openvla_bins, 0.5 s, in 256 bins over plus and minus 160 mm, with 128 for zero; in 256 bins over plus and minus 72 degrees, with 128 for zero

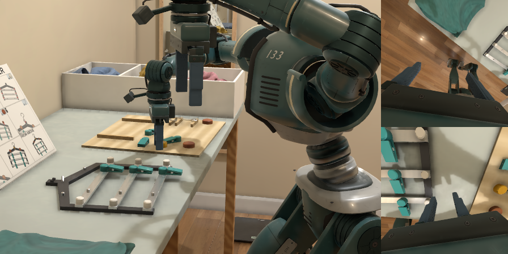R -91 47 1800, -2 97 24, -14 -24 96, 39. L -4 -61 1088, -2 97 25, -20 -25 95, 110. Base. Camera 556, 2 -97 -25

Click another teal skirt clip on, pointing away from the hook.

112 105 221 129 97 120 91 128 128 128 128 128 128 255 128 128 128
